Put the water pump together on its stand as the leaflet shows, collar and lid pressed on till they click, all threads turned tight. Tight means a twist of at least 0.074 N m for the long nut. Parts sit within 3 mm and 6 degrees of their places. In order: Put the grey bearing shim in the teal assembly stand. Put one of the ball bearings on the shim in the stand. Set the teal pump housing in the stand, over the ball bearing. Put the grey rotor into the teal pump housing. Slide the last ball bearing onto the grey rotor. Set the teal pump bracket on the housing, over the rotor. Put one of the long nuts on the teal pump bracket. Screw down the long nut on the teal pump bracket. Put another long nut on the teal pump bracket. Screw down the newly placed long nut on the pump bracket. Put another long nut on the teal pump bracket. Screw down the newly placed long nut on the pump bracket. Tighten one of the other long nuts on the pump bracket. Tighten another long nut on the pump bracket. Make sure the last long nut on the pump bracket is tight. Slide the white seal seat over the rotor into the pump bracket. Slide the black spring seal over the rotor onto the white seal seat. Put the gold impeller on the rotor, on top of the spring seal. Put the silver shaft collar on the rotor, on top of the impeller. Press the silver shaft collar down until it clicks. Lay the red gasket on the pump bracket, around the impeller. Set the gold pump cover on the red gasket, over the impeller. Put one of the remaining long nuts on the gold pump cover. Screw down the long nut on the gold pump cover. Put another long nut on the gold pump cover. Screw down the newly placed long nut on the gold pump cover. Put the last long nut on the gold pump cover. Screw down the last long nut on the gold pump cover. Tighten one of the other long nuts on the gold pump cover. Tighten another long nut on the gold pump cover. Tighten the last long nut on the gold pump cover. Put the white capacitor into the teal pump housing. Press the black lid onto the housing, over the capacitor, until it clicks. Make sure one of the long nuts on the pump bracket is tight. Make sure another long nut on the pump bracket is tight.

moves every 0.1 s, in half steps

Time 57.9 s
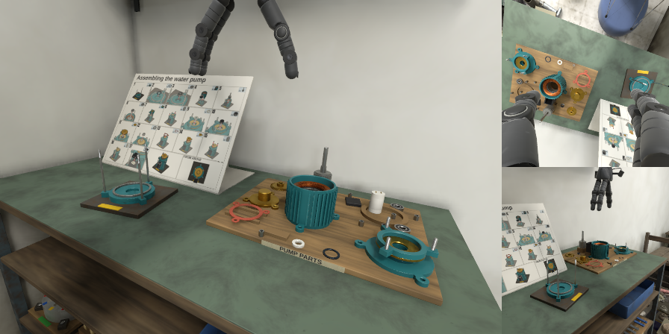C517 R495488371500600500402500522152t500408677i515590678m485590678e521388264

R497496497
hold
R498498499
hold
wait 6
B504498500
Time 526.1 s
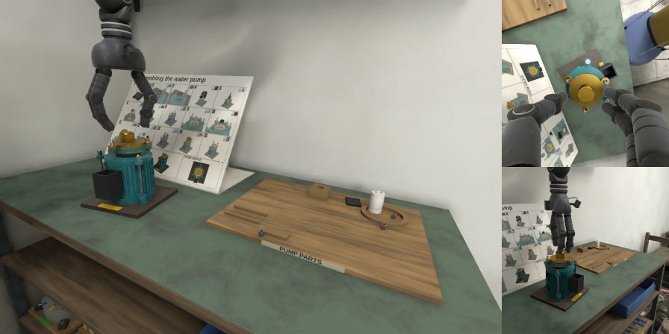C517 R424519400500600500426500432077t500449682i515549683m485548683e513393356

Rt500455498i500548497m500547498
Rt500469494i500534494m500531495
Rt500485496m500516496
Ri500506498
Rt500497499m500503499
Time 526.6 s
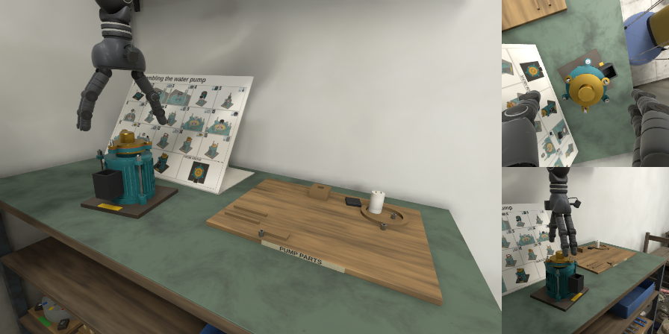C517 R424519400500600500426500432152t500408677i515591678m485591678e513393356

R501494496500498500500t500504499i500496500m500496499
R525482493500492500500t500512500i500488500m500488500
R556472485500484500500i500488500m500489500
R592488477500474500500t500510500i500489500m500489500
R617512472500466500500t500507499i500489499m500489499e584498427
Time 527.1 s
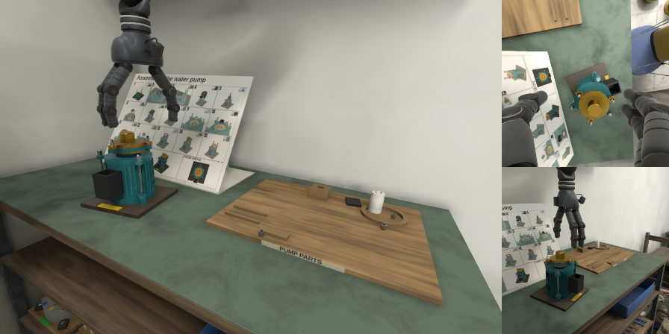C517 R439517397500600500438500422130t500422677i515575678m485575679e523391348

R626528470500464500500t500506499i500489499m500489499e581504424
R625530472500464500500t500506500i500489500m500489500e575506422
R621532471500466500500t500507500i500487500m500488500
R622530469501466498500t500508500i500487500m500487500
R624530470501464498500t500509500i500488500m500488500e562512418
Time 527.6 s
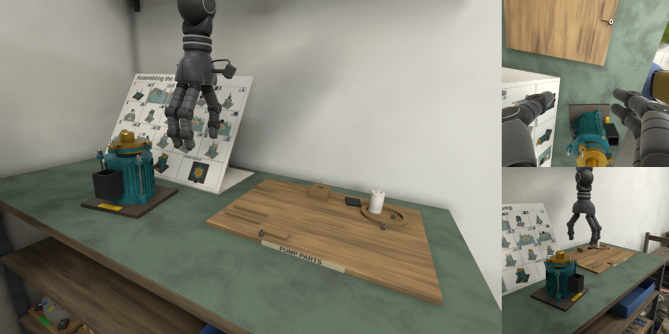C517 R474526389499600500468500405099t500433677i515555678m485556678e544392326

R623532472501464498500t500509500i500488498m500488499e557506419
R624532470500466500500t500509500i500488493m500488493e550508421
R623532472500466500500t500509500i500488488m500488488e549520419
R621534471501464498500t500510500i500487485m500487485e548540414
R623536472501464498500t500510498i500489489m500489489
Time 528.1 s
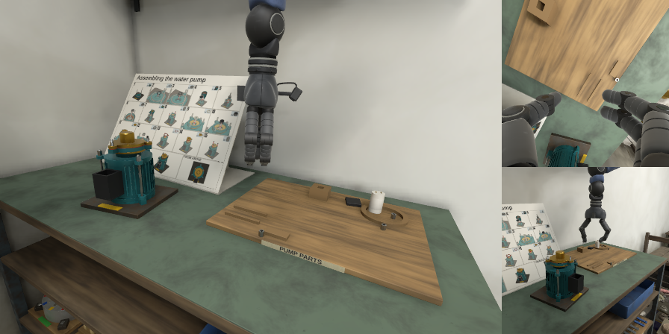C517 R508536381499600500501500400064t500448677i515534663m485535663e558397304

R622538469501466498500t500511491i500490495m500490494
R621536471502466499500t500512486i500491499m500491498e529530429
R622536469502464499500t500512485i500488500m500488500e527534431
R622536469501464498500t500511490i500495500m500490500
R621536471501466498500t500508496i500494500m500495500
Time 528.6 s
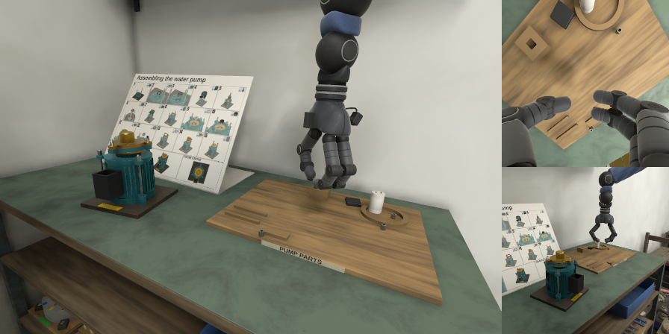C517 R542547374499600500534500406030t500468659i515521660m485519660e565403286

R621540473501466498500t500506499m500497500
R621542471501466498500t500505500
R615542471501466498500t500506500
R590542479502474499500t500507500
R561540485502482499500t500506500e499530498
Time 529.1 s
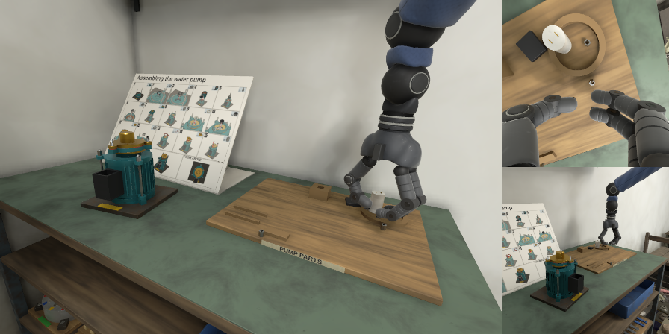C517 R572560367499600500559500419018t500477659i515518660m485518660e567408279

R529524492501490498500t500502500e497526503
Rt500501499i500498499m500498499
R496494501t500502500i500499500m500500499
Rt500503499i500498499m500498499
Rt500502500i500501500m500501500
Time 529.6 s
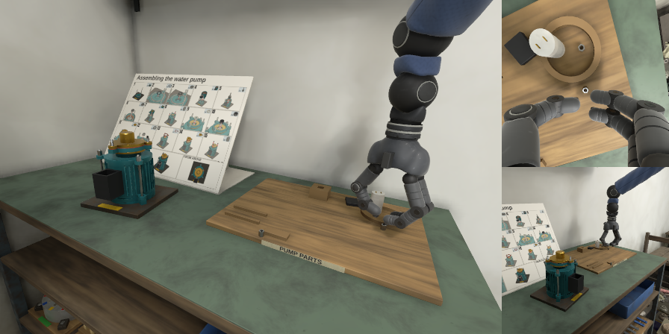C517 R574562366500600500561500421013t500481658i515516660m485516659e567410279

Ri500501500
R500508500t500500501
R503528503
R503536503
R499528502
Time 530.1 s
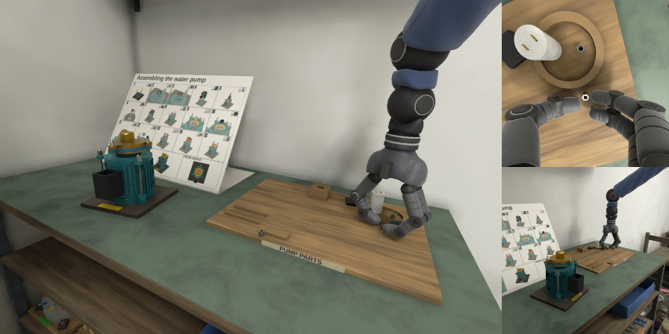C517 R575568367499600499561500421014t500481659i515517660m485517660e566413282

R498512499
R497502497
hold
hold
Rt500505500i500495500m500496500
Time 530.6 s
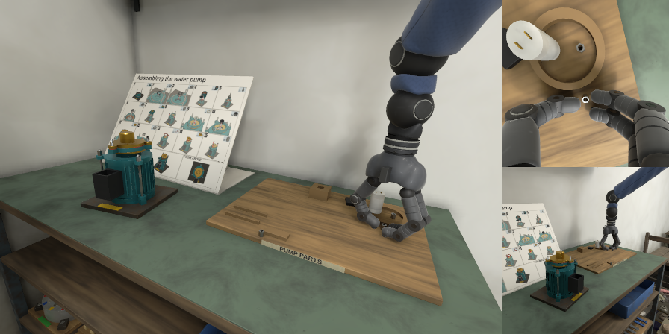C517 R575569367500600500561500421013t500481659i515517660m485517660e566414282

hold
Rt500505500i500495500m500496500
Rt500504500i500495500m500496500
Rt500498500i500500501m500496500
Rt500498500m500496501
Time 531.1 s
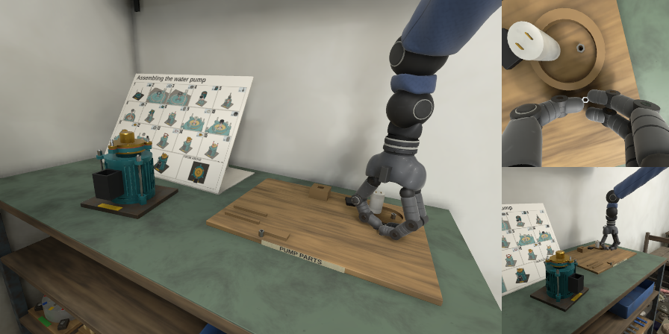C517 R575569367500600500561500421004t500485659i515513661m485511660e566414282

Ri500501500m500496501
Rt500501499i500499499m500500499
Rt500504499i500497499m500500499
hold
R498494499
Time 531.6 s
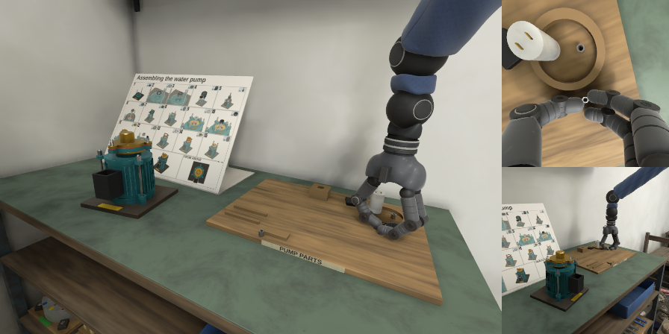C517 R575569367500600500561500421002t500486659i515512660m485509659e566414282

R498490499i500497499
R498482499t500501499
R497476497
R497470497
R499466498
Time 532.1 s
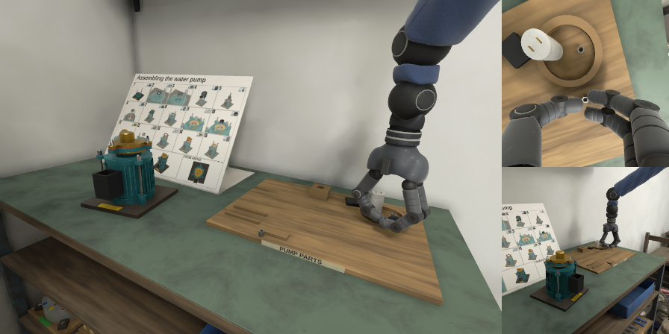C517 R575564367500600500561500421002t500486659i515512660m485509659e567412280

R498472499
hold
R498494499
R498496499
hold
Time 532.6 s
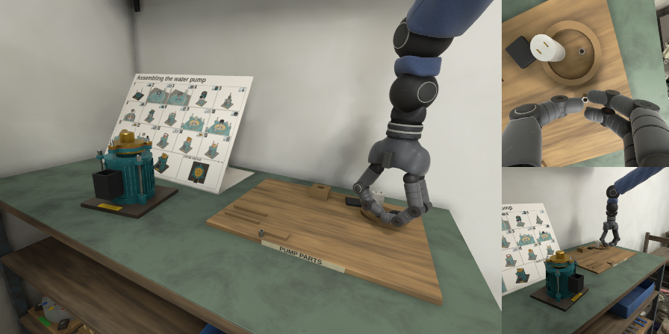C517 R575562368500600500561500421002t500486659i515512660m485509659e567411279

R480490498500496500500
R451478502500490500500
R418466509500484500500e497486510
R390458513500478500500e495482515
R373456514500472500500e494482521
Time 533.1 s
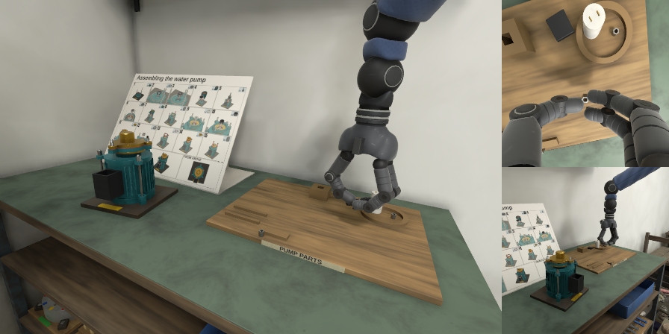C517 R556555370500600500571500430002t500486659i515512660m485509659e567408280

R369460513500472500500e492486533
R368460515499472502500
R369460513498472501500
R368458515498472501500t500502499
R367464513499472502500i500497499m500499500e477488562
